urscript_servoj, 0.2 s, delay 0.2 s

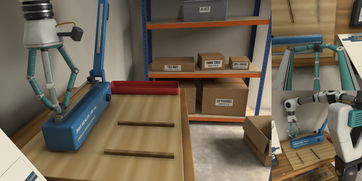R joints 94 -2 -113 45 -71 77 168, 633 110 131, 0 0 -100, 55 83 0, 20, tips 0 -17 199, 15 8 199, -13 8 198. Torso joints 446. Base. Camera 351 551 349, 18 -91 -36, -98 -17 -6
servoj([1.6362, -0.0358, -1.9640, 0.7909, -1.2458, 1.3376, 2.9311])
rq_move(226)
set_thumb([0.000, -0.017, 0.199])
set_index([0.015, 0.008, 0.199])
set_middle([-0.013, 0.008, 0.198])
set_torso([0.446])
set_base([0.000, 0.000, 0.0000])

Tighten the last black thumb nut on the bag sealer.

servoj([1.6369, -0.0347, -1.9628, 0.7936, -1.2455, 1.3377, 2.9323])
rq_move(219)
set_thumb([0.000, -0.020, 0.199])
set_index([0.017, 0.009, 0.199])
set_middle([-0.015, 0.009, 0.199])
set_base([0.000, 0.000, 0.0001])
